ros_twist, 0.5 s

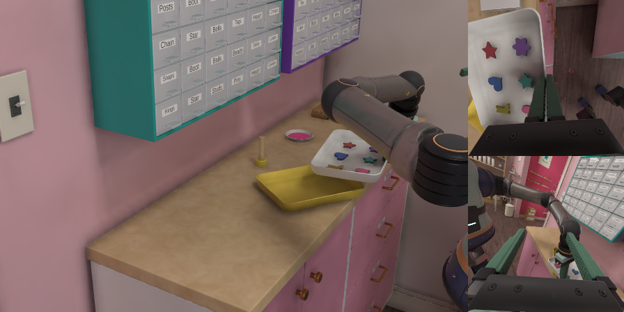R 442 -98 326, -26 96 -7, 93 27 25, 80. L 570 37 94, 32 -5 -95, -61 -78 -16, 3. Camera -673 757 693, 89 -22 -40, -24 -97 1

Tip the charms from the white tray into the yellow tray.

right_twist: {linear: {x: 0.000, y: 0.000, z: 0.000}, angular: {x: 0.00, y: 0.00, z: 0.00}}
right_gripper: {position: 0.080}
left_twist: {linear: {x: 0.062, y: -0.093, z: 0.005}, angular: {x: -0.05, y: -0.01, z: 0.03}}
left_gripper: {position: 0.000}
